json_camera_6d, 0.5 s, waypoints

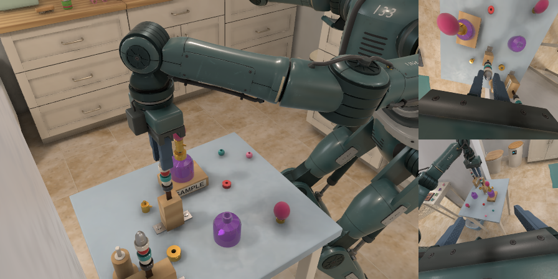R 116 -370 856, -41 89 -23, -81 -24 53, 110. L -84 34 628, 4 80 60, 54 49 -68, 22. Base. Camera 590, -3 -79 -61
{"right": {"position": [0.116, -0.370, 0.856], "rotation": [-0.418, -0.401, -0.815, -0.813, -0.236, 0.533], "gripper": 0.110}, "left": {"position": [-0.084, 0.034, 0.628], "rotation": [0.842, -0.350, 0.411, 0.538, 0.494, -0.683], "gripper": 0.022}, "base": [0.000, 0.000, 0.000]}

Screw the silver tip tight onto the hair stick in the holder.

{"right": {"position": [0.116, -0.370, 0.856], "rotation": [-0.418, -0.401, -0.815, -0.813, -0.235, 0.533], "gripper": 0.110}, "left": {"position": [-0.084, 0.034, 0.628], "rotation": [-0.120, -0.598, 0.793, 0.992, -0.095, 0.078], "gripper": 0.022}, "base": [0.000, 0.000, 0.000]}
